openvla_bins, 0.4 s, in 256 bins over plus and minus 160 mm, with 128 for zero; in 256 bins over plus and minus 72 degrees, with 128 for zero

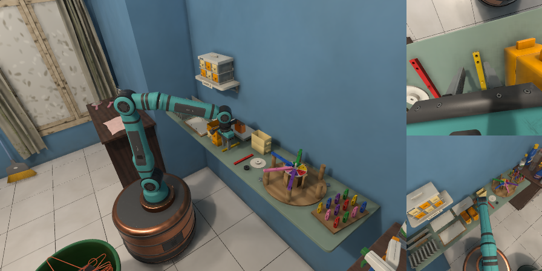R 145 67 1392, 11 83 54, -52 -42 75, 40. Base. Camera 1718, -11 -83 -55

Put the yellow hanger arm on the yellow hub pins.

130 140 135 128 128 128 93 128 128 128
